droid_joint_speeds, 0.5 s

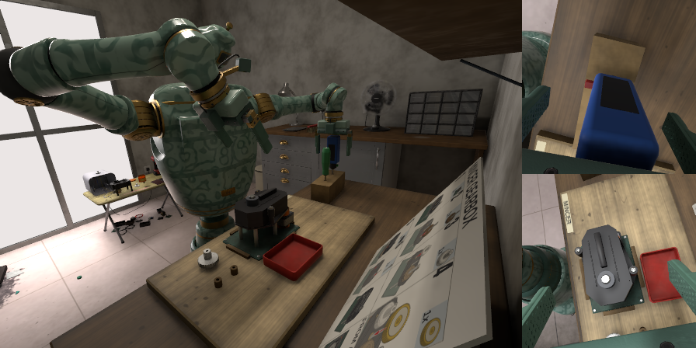R joints 126 45 -104 100 160 -82 152, 461 -113 293, -11 56 -82, 98 18 -1, 110. L joints 131 91 -115 133 134 -118 9, 331 383 165, 1 0 -100, 95 30 1, 110. Torso joints 309. Base. Camera 893 -401 390, -76 57 -31, 62 79 -6

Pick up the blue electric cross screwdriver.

[0.00, 0.00, 0.00, 0.00, 0.00, 0.00, 0.00, 0.00, -0.03, 0.00, -0.02, 0.00, -0.05, 0.04, -0.03, 0.36, 0.000, 0.000, 0.000, 0.000]
